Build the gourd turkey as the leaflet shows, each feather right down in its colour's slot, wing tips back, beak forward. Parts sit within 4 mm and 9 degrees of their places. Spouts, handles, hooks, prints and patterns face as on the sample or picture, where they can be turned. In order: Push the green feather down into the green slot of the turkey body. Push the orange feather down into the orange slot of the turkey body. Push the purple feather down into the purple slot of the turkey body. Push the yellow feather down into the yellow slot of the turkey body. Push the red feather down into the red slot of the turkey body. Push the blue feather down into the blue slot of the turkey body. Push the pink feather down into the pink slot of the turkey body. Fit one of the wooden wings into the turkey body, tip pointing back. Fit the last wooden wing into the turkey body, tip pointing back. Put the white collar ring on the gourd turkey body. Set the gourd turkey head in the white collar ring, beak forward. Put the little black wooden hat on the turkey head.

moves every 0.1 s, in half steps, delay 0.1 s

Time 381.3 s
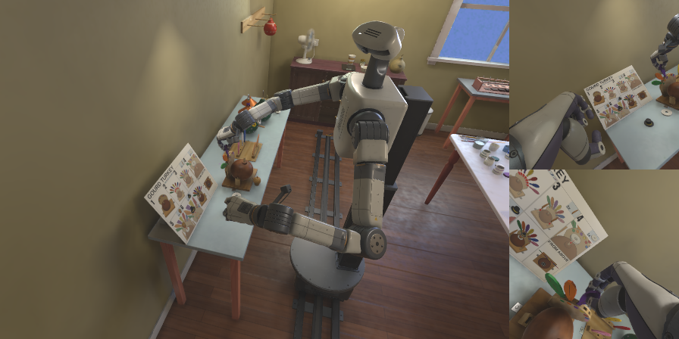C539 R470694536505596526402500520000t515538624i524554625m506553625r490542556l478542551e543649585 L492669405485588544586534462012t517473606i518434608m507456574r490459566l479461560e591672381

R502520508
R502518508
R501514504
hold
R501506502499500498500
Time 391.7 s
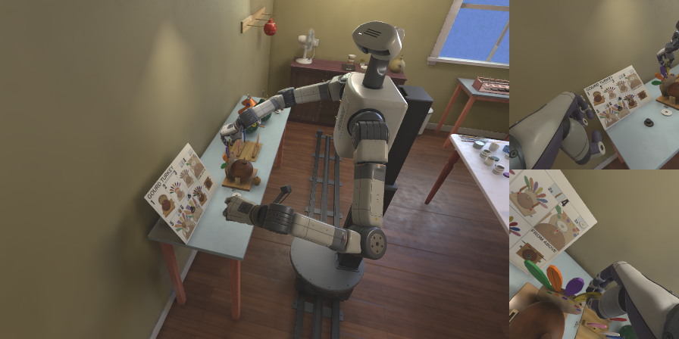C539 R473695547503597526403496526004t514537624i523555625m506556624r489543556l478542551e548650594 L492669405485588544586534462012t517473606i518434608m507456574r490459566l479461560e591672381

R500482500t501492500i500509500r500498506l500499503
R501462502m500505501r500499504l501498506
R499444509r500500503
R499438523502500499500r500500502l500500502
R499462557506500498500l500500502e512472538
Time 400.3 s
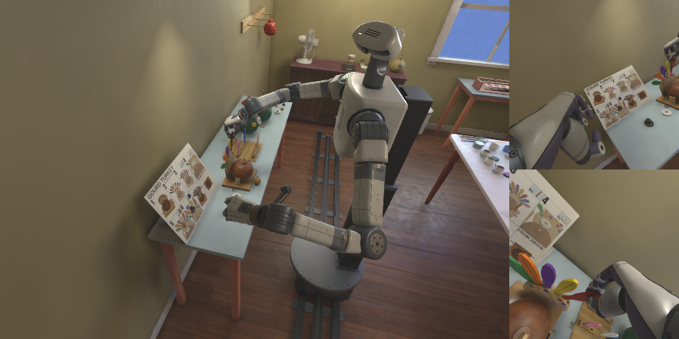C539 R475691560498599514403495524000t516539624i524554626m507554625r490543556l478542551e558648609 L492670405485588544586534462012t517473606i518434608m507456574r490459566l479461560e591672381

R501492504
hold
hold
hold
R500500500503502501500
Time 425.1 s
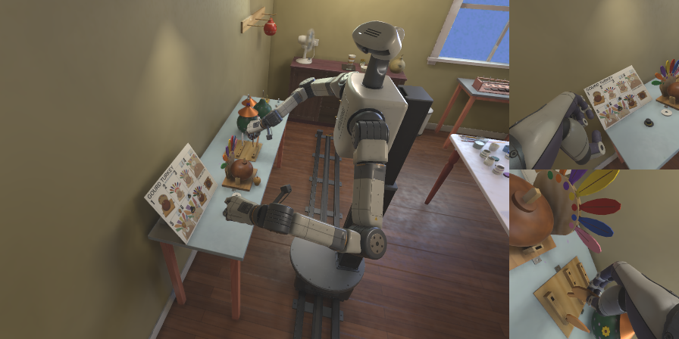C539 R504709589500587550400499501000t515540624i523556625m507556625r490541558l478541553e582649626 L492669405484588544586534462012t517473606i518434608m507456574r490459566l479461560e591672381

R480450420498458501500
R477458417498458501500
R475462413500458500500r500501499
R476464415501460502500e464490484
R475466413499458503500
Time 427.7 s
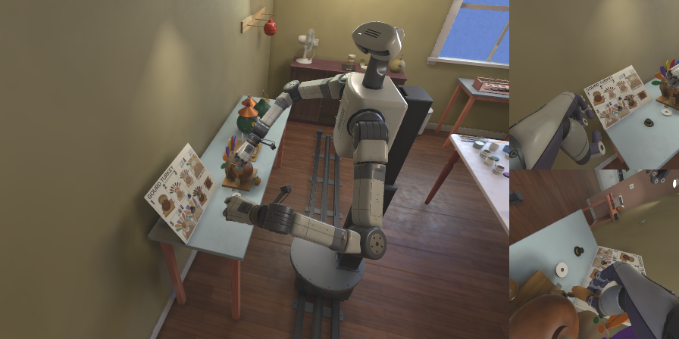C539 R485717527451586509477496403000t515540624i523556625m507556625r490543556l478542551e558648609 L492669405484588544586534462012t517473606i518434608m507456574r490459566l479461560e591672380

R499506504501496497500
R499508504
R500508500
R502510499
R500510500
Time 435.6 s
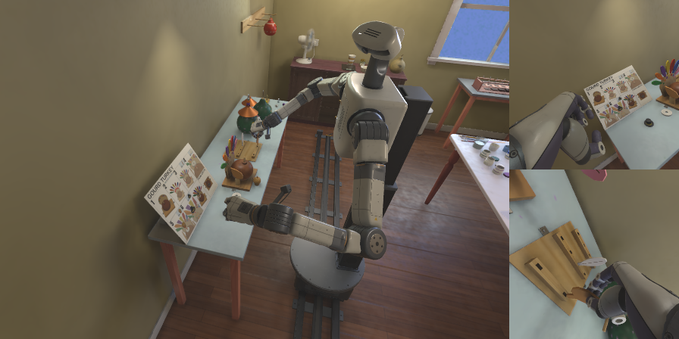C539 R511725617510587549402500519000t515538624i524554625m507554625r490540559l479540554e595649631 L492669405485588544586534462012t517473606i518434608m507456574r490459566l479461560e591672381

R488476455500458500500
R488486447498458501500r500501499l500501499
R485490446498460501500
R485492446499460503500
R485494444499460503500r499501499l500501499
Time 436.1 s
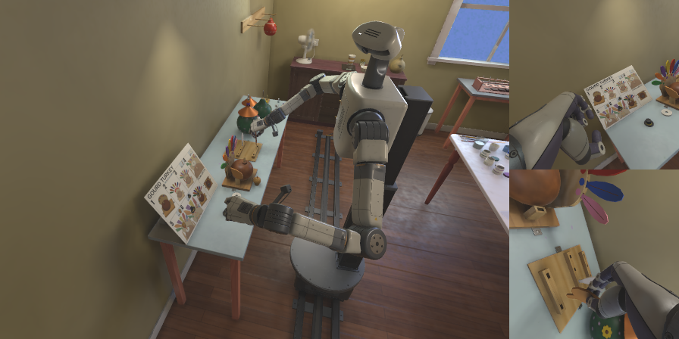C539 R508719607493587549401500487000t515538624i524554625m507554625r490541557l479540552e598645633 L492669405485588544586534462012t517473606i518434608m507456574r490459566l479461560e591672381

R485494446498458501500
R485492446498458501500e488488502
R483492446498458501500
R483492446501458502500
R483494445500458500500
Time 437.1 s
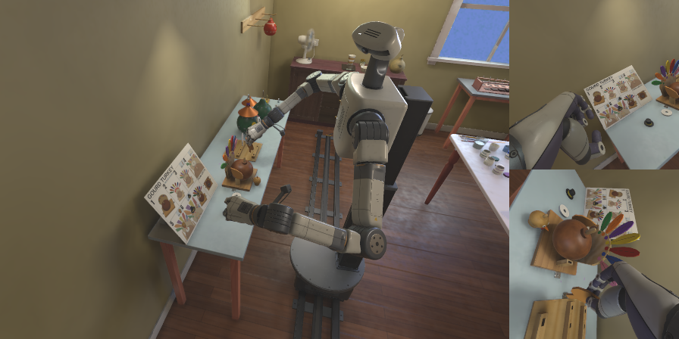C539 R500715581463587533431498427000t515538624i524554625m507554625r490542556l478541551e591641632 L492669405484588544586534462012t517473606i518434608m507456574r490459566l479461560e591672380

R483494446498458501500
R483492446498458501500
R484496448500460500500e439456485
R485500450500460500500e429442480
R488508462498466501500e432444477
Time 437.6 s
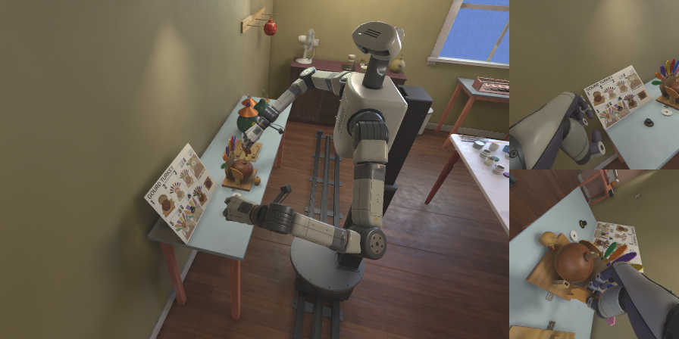C539 R496714568454587519457497410000t515538624i524554625m505553625r490543556l478541551e580635630 L492669405485588544586534462012t517473606i518434608m507456574r490459566l479461560e591672380

R492518480498478501500e447460479
R498522492500490500500e468480485
Re482492491
R502504499500498500500
hold
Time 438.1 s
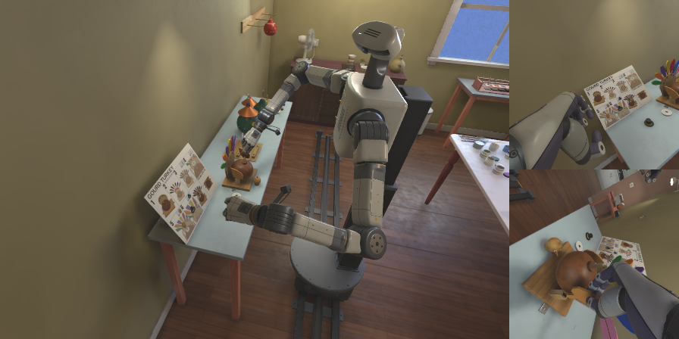C539 R494717562451587509476497403000t515538624i524554625m505553625r490543556l478541551e569627626 L492669405485588544586534462012t517473606i518434608m507456574r490459566l479461560e591672381

hold
R500500500
R499502496500498500500
R503508489497492499500
R501510496500488500500
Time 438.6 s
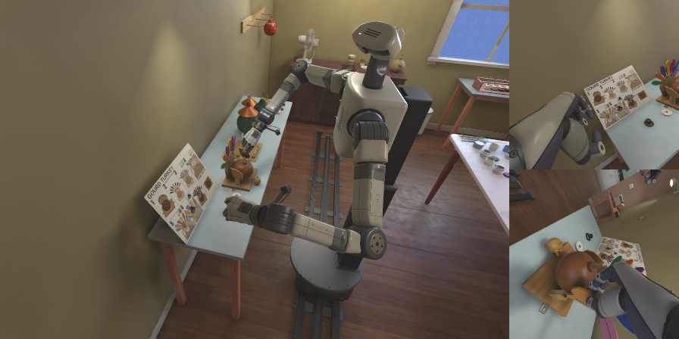C539 R494717562451587509477497403000t515538624i524554625m505553625r490543556l478541551e569626626 L492669405485588544586534462012t517473606i518434608m507456574r490459566l479461560e591672381

R497508505
R499506509
R501508504
R503510501
R500514500
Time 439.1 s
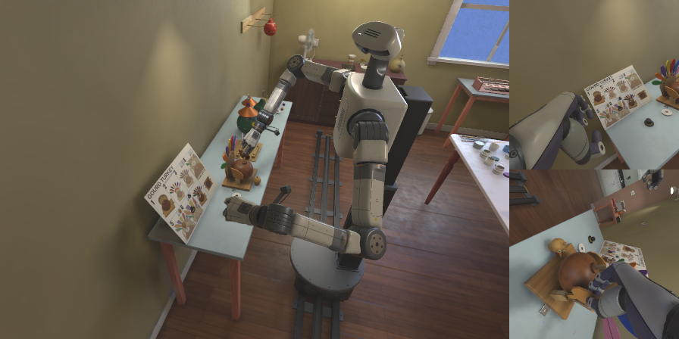C539 R494719561451587506482497402000t515538624i524554625m505553625r490543556l478541551e561618621 L491670405485588544586534462012t517473606i518434608m507456574r490459566l479461560e591672380

R499516498
R499514498
R500512500
R501508502t501514495m500493497
hold
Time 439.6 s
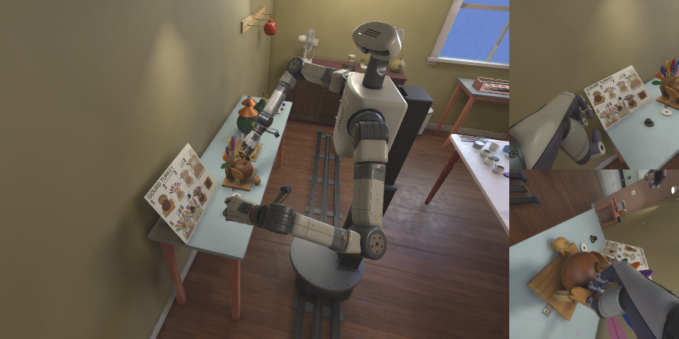C539 R494722561451587506482497402000t515538624i524554625m505553625r490543556l478541551e561621621 L492669405485588544586534462012t517473606i518434608m507456574r490459566l479461560e591672380

R500502500
hold
hold
R500508500
R501516502
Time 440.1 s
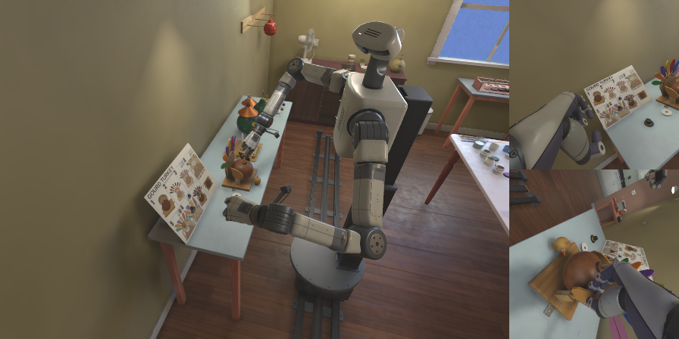C539 R494723561451587506482497402000t515538624i524554625m505553625r490543556l478541551e561621620 L492669405485588544586534462012t517473606i518434608m507456574r490459566l479461560e591672381

R499522503
R499520503
R500514500
hold
hold
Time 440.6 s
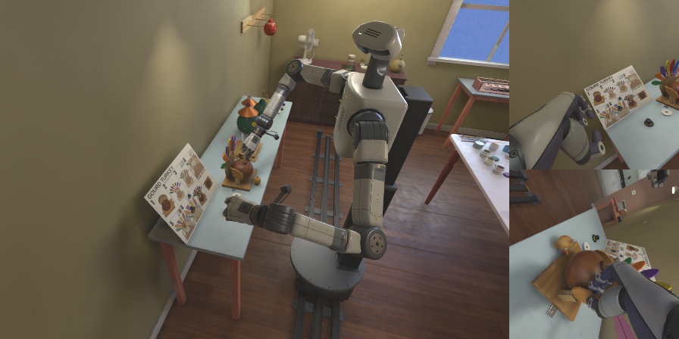C539 R494726561450587506482496402000t514538624i523553625m505553625r490543556l478541551e560623620 L492669405484588544586534462012t517473606i518434608m507456574r490459566l479461560e591672381

hold
hold
Lt500503504i499496506m499500504
Lt501513514i500484515m499498521
Lt500525518i500470517m498478543
Lt499533513i506468510m500445546
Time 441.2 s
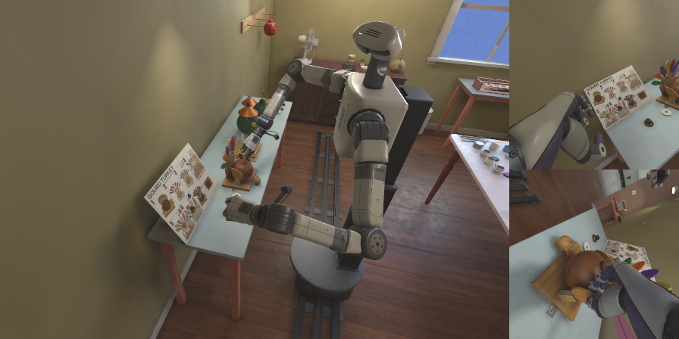C539 R494726561450587506482496402000t514538624i523553625m505553625r490543556l478541551e560623620 L492669405484588544586534462025t518480616i517423619m506457587r490459566l479461560e591672381

Lt500527504i505478502m500446530
Lt498514499i506491499m502459509
Lt498506498i503497499m501482499
hold
Rt502511497i499494498m500495497 Lt499494501i500506501m500505500
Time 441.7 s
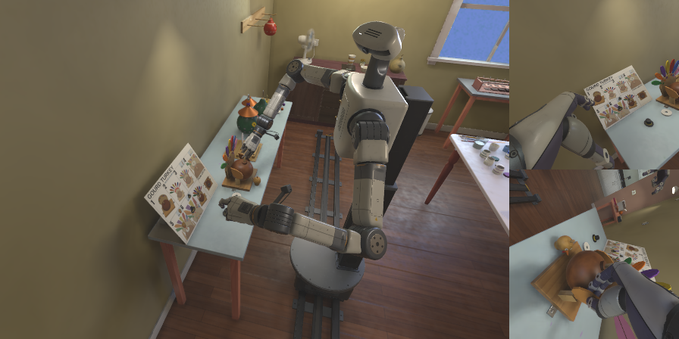C539 R494726561450587506482496402000t514538624i523553625m505553625r490543556l478541551e560623620 L492669405484588544586534462096t516511623i524395625m506396626r490459566l479461560e591672381

R498506501t500504499i500498499m500498499 Lt500484501i500515501m500512500
R498504501t500499500i500501500m500501500 Li500514501m500512500
R497502499t500497500i500504500m500503500 Lt500488500i500511500m500511500
R497500499t500495500i500505500m500505500 Lt500498500i500501500m500503500l500500499
Rt501490500i500512500m500513500r500500503l500500503 Lt500493500i500504500m500506500r500500497l500500497
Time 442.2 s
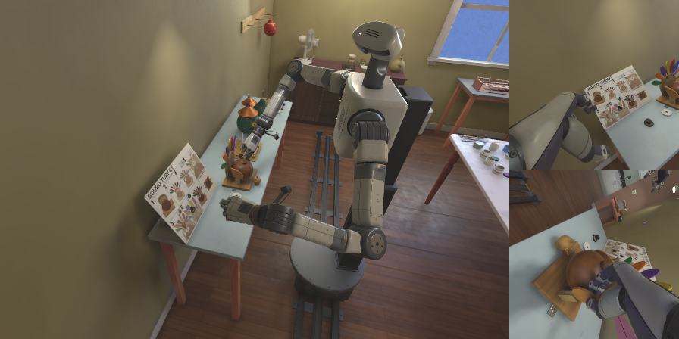C539 R494726561451587506482497402004t514535624i524556625m505554625r490543556l478541551e560623620 L492669405484588544586534462069t515495624i524411626m506409625r490459566l479461560e591672381

R497494499t501491500m500515501r500499503l500499503 Lt500497500i500499500m500501500r499500500l500500499
R499482496t501496500i500511501m501515501r500498507l501498506 Lt500493500i500502500m500503500r500500499l500500499
R498464494i500510501m501512501r500499503 Lt499502500r500500502l500500502
R499446496495506497500i501509501m501507501r500500502l500500503 Lr500500501
R499434503488514495500m500497500r500500502l500500502
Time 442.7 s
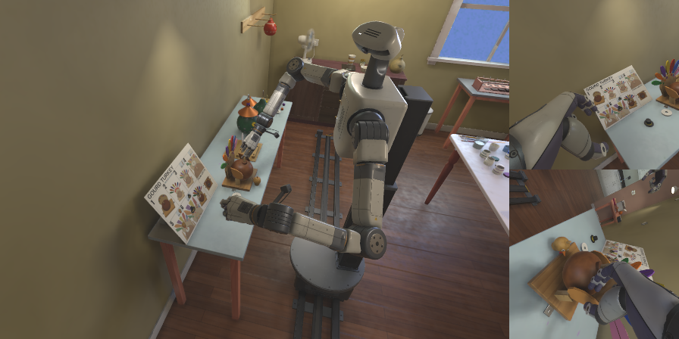C539 R493721561451587506482496402027t515528624i523567625m506571625r490541562l479539557e561621620 L492669405485588544586534462063t515491625i523412626m506413625r490460566l479461559e591672381

R502436508481522491500i500498500m500494500
R502440514476528491500i500495500m500494500l501499502
R504446520476530489500m500497500r500500502
R505452524474530489500r500500502e542482527
R506454525473530487500e538484522
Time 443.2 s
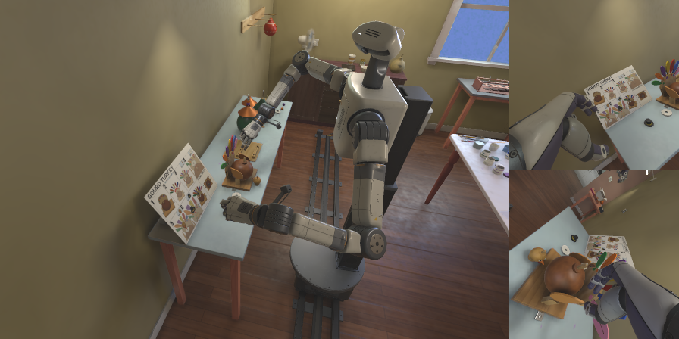C539 R494707564458591501462483409023t515528624i524566625m506566625r490541564l479539559e568614626 L492669405484588544586534462065t515493625i523413626m506413625r490460566l479461560e591672381

R506456527473532487500e546490526
R508458527473530487500r500499501e550494526
R506456527474530489500e549494525
R508458527474530489500e549496523
R506456527474532489500
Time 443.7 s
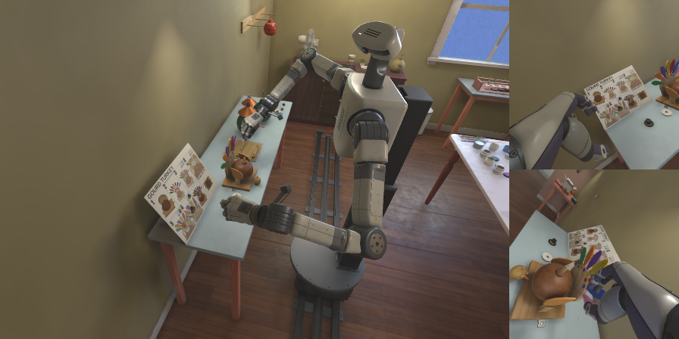C539 R496697570466593490439469427023t515528624i524565625m506566625r490540566l479539559e578611632 L492669405484588544586534462065t515493625i523413626m506413625r490460566l479461560e591672380

R508456525474530489500
R508460527473530487500e564530524
R508458527473530487500e565532520 Le497502499
R509458529475530487500e561526515
R507454529476532489500
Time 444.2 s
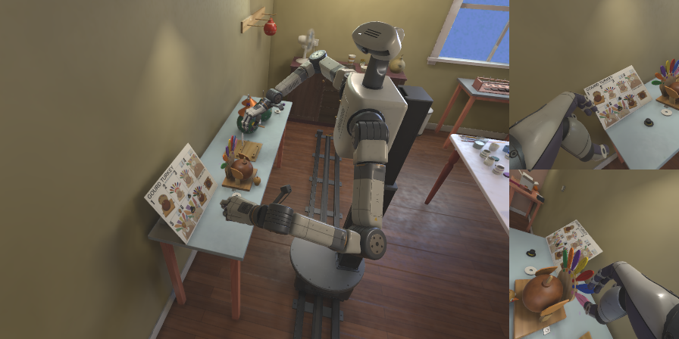C539 R498687576471593477420463452022t515528624i524565625m506566625r490540566l479539559e592615637 L492669405485588544586534462065t515493625i523413626m506413625r490460566l479461560e591672381

R506456527474532489500
R506458527474532489500
R508460525474528489500
R506468521481524491500
R505474515486518494500
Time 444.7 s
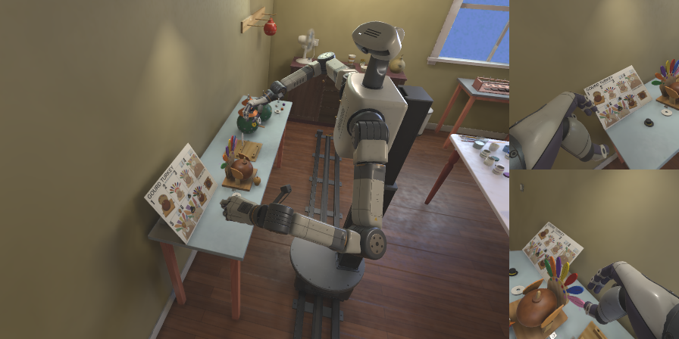C539 R500677581472590467409464479022t515528624i524565625m506566625r490540566l479539559e604617639 L492669405484588544586534462065t515493625i523413626m506413625r490460566l479461560e591672381

R503486510492510496500
hold
R500500500
R500502500500500500500
hold
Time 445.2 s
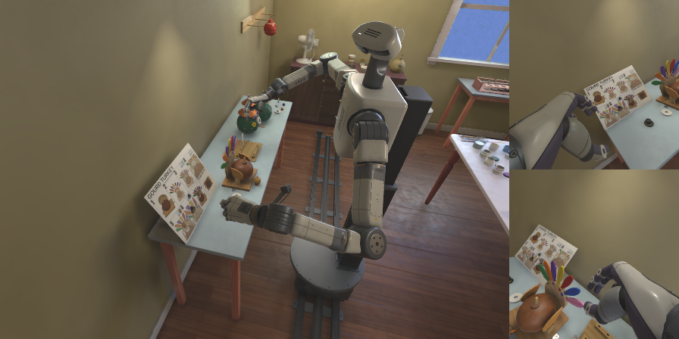C539 R500674583472589463407466489022t515528624i524565625m506566625r490540566l479539559e607617640 L492669405485588544586534462065t515493625i523413626m506413625r490460566l479461560e591672381

hold
L501502502
L498506507499500498500
L495518518500500494500e492506509
L490530535501500489500e482512516
L487542552501502483500e474520525
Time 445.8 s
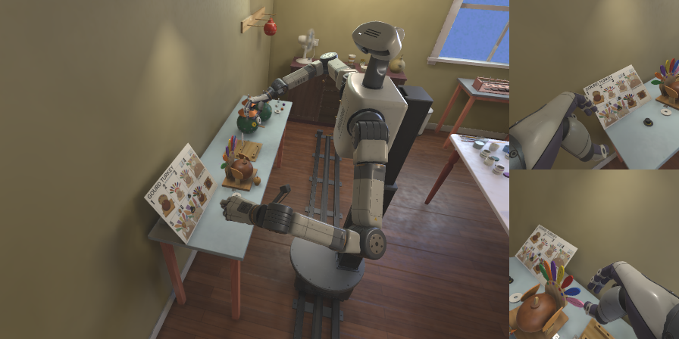C539 R500674583472588463407466489022t515528624i524565625m506566625r490540566l479539559e607617640 L491670406485589544587533462065t515493625i523413626m506413625r490460566l479461560e591672381

L484552570500502479500e467524529
L483556587499504475500e459526536
L480560605497504476500e452528542
L480556619494504475500e444526549
L480554632490504476500e437526555
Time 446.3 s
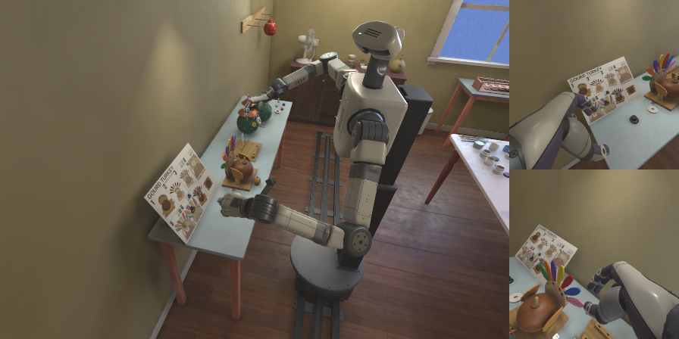C539 R500674583472589463407466489022t515528624i524565625m506566625r490540566l479539559e607617640 L488683423502590544590517460065t515493625i523413626m506413625r490460566l479461560e582678388

L481544642487504477500e431520561
R500500500 L484536651483504480500e426516567
L487522655479504486500
R500500500 L491512655477504493500
L494500649475504499500e425494569
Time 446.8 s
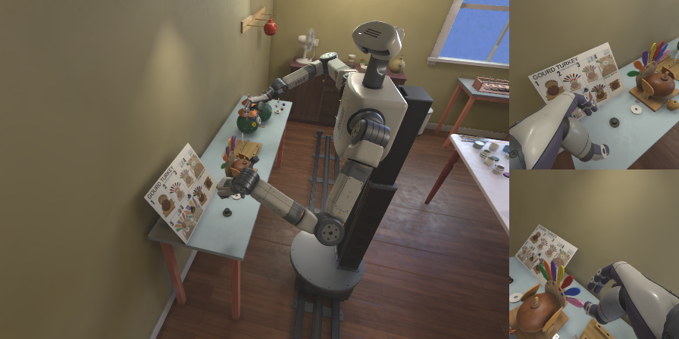C539 R500674583472589463407466489022t515528624i524565625m506566625r490540566l479539559e607617640 L485692453519592535590498457065t515493625i523413626m506413625r490460566l479461560e566682403

L498490643476502503500e427488569
L499482632476500510500e430482564
L504478620477498513500e436480564
L503474606478498517500e442476558
L506472592483498518500e449474553
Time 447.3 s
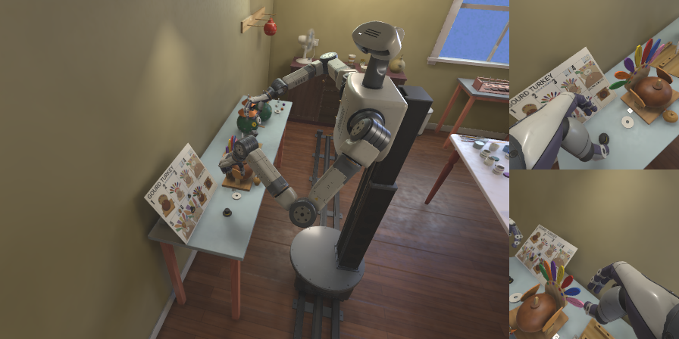C539 R500674583472589463407466489022t515528624i524565625m506566625r490540566l479539559e607617640 L483691488517598513590490457065t515493625i524413626m506413625r490460566l479461560e548679419

L505472578485498519500e457476545
L507474563489498518500e466478538
L507478548492498515500e473482529
L506486532495498510500e483486520
L503492518
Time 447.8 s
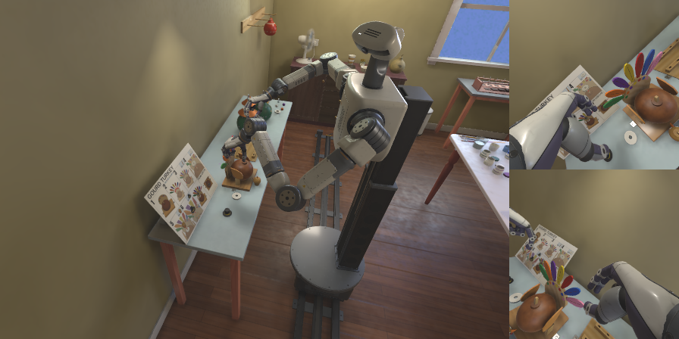C539 R500674583472588463407466489022t515528624i524565625m506566625r490540566l479539559e607617640 L484685506503600501592498460065t515493625i524413626m506413625r490460566l479461560e538674429

L500496506499500503500
hold
hold
L500520500
L500542500
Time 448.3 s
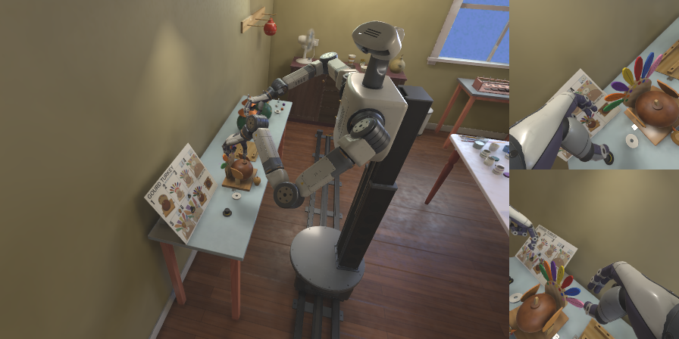C539 R500674583472588463407466489022t515528624i524565625m506566625r490540566l479539559e607617640 L484684508500600500592500460065t515493625i524413626m506413625r490460566l479461560e537673431

L500574500
L499596498
L500614500
L500624500
L500626500
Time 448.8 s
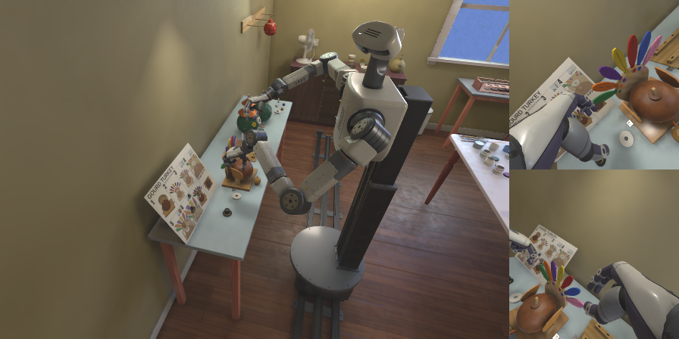C539 R500674583472588463407466489022t515528624i524565625m506566625r490540566l479539559e607617640 L484704508500600500592500460065t515493625i524413626m506413625r490460566l479461560e544679428

L500624500e534526496
L500618500e529522499
L500610500
L500588500
L500560500
